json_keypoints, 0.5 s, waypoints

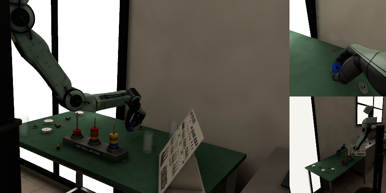R 694 -274 91, 13 35 -93, 94 -35 0, 34, tips 19 29 148, 31 81 150, 8 82 150, -13 51 68. Base. Camera -935 -815 660, 94 27 -23, 29 -96 5
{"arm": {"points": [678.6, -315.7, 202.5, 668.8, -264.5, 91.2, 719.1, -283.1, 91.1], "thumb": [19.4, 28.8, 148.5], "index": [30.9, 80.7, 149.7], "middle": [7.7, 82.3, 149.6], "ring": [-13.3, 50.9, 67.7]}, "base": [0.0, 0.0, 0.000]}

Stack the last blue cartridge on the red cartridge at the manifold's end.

{"arm": {"points": [593.5, -205.1, 310.3, 584.7, -158.1, 198.5, 622.8, -166.6, 198.7], "thumb": [20.6, 46.0, 144.5], "index": [29.8, 73.1, 147.9], "middle": [7.8, 73.9, 146.8], "ring": [-13.3, 51.1, 67.4]}, "base": [-0.1, 0.0, 0.000]}
